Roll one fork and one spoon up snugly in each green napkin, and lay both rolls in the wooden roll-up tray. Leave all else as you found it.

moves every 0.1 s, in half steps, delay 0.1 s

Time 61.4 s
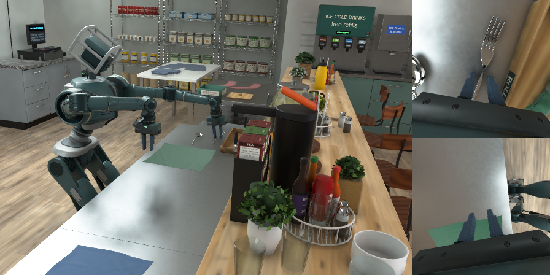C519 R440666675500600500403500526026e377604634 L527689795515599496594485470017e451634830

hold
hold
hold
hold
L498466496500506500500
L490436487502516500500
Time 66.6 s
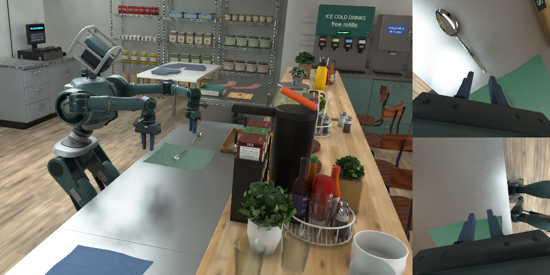C519 R440666675500600500403500526026e377604634 L490673775500600500560500420034e449626838

L516498558500410500500e485502538
L515496553500420498500e486500532
L511500541500440500500e489496524
L507500525500462500500e494500515
L504498512500482500500
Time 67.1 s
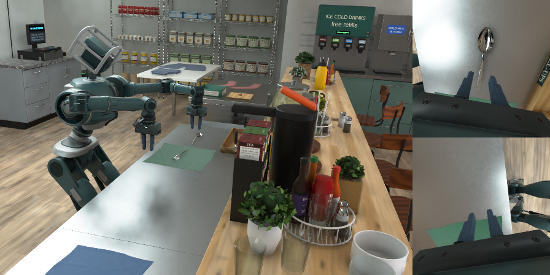C519 R440666675500600500403500526026e377604634 L493673787500600500595500469034e447626845

hold
hold
hold
hold
hold
L499528496
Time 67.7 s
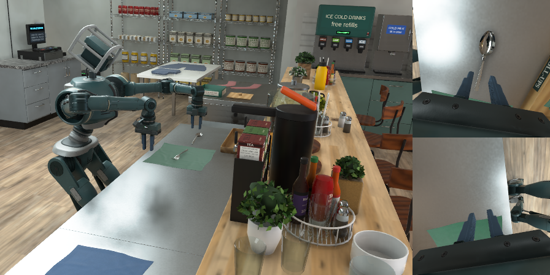C519 R440666675500600500403500526026e377603633 L494673788500600500596500474034e446626846

L499556494502498500500
L499562496
L500552498
L500544500
L500538500
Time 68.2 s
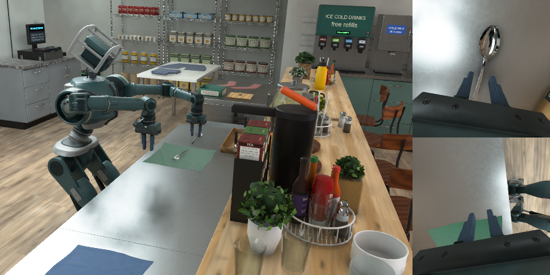C519 R440666675500600500403500526026e377603633 L494687787500600501597501475034e446632845

L500524500
hold
hold
hold
L500500500500500498467
hold
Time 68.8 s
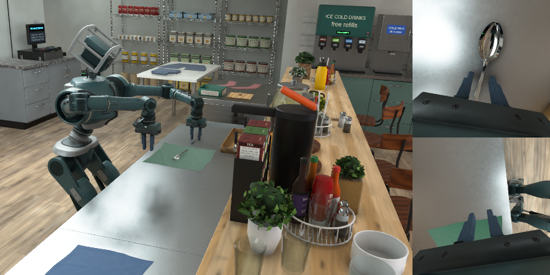C519 R440666675500600500403500526026e377603633 L494690787500600501597500475034e446633845

hold
hold
hold
hold
hold
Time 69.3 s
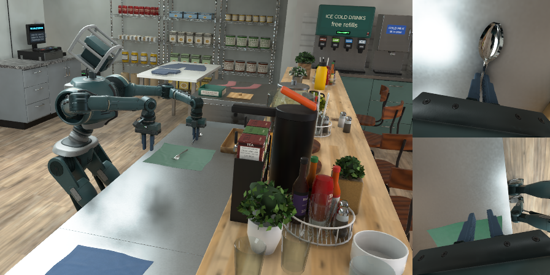C519 R440666675500600500403500526026e377603634 L494690787501600501597500475007e446633845

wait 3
R487522496500502500500 L498466496500508502500
R477544493500504500500 L494434489500520502500
R472548489 L484432468500548500500e508466487
R479540493500502500500 L474452453500578500500
R487524496 L469474446500592502500
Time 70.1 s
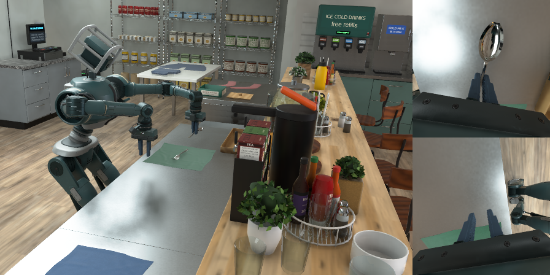C519 R435675673500600500404500528026e374607631 L490678781501600501582500443007e447628843

L468490444500594502500
L469502446500592502500
R500500500 L471504445500592502500e510498470
L471504445500592502500e510496468
L469502446500592502500e511496464
